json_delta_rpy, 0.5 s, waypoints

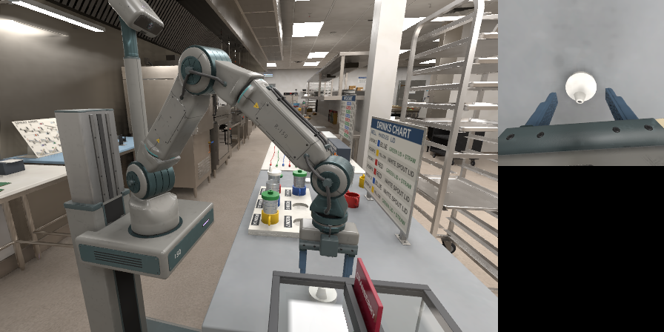R 573 -150 54, 0 1 -100, 100 5 0, 77. Base. Camera 537 -639 422, -25 93 -26, 97 25 0

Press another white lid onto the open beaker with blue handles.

{"arm": {"position": {"x": 0.7, "y": 0.9, "z": -39.2}, "rotation": {"roll": -0.1, "pitch": 0.1, "yaw": 0.0}}}
